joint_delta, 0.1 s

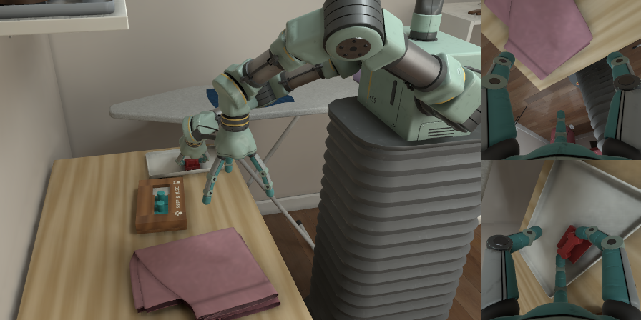R joints 55 33 -67 73 76 -133 -12, 563 -406 822, 4 -65 -75, -5 75 -66, 57, tips 0 -41 146, 31 17 148, -29 16 148. L joints 125 14 -141 97 144 -61 160, 510 117 1019, 0 0 -100, 0 -100 0, 142, tips 0 82 147, 71 -41 147, -71 -41 147. Torso joints 400. Base. Camera 683 968 1568, -19 -85 -49, -98 21 1

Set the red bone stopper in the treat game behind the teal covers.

R500500500500500500500485t500500500i494498500m506498499 B500500500
